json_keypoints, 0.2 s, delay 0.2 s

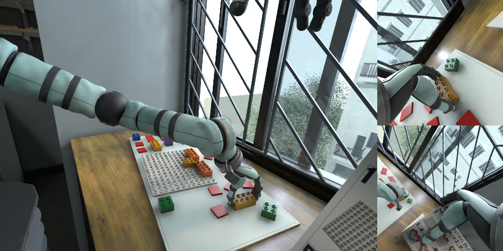R 470 -171 403, 0 0 -100, 100 0 0, 81, tips 13 -10 103, 18 89 104, 3 90 105. L 624 -39 28, 0 0 -100, -100 10 0, 62, tips 13 -2 104, 20 -76 105, 5 -76 105. Camera 296 -316 356, 47 82 -33, 88 -48 5
{"right": {"points": [470.0, -171.4, 522.5, 419.4, -171.3, 402.7, 520.0, -171.3, 402.4], "thumb": [12.6, -10.3, 103.3], "index": [17.8, 89.0, 104.3], "middle": [3.4, 89.6, 105.3]}, "left": {"points": [623.7, -39.1, 147.7, 583.2, -34.7, 27.6, 664.7, -42.7, 27.7], "thumb": [12.8, -1.7, 104.4], "index": [19.9, -76.4, 105.5], "middle": [5.2, -76.1, 105.1]}}

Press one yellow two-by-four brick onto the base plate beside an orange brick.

{"right": {"points": [469.9, -171.4, 522.4, 419.5, -171.4, 402.4, 520.1, -171.4, 402.3]}, "left": {"points": [624.1, -38.9, 147.9, 593.1, -35.4, 27.8, 655.5, -41.5, 27.9], "thumb": [14.0, -31.6, 101.9], "index": [18.9, -61.8, 105.5], "middle": [5.5, -60.8, 103.0]}}
